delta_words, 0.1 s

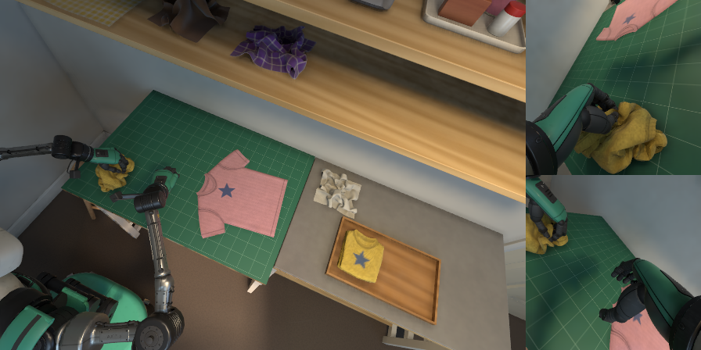R -249 868 406, -1 99 14, -2 -14 99, 70, tips 15 4 124, 21 89 125, 4 89 125, -12 89 122, -27 89 109. L -473 971 516, 1 100 0, -92 0 -38, 0, tips 16 -49 120, 19 -61 125, 4 -57 124, -12 -54 122, -28 -56 109. Base. Camera 1007, 10 87 48, 99 -12 0

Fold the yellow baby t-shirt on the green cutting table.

R right 0 tipaway 0 open 1t500500500i500500500m500500500r500500500l499502499 L right 5 up 11 near 1t504475485i501522491m501509496r500500500l500500500
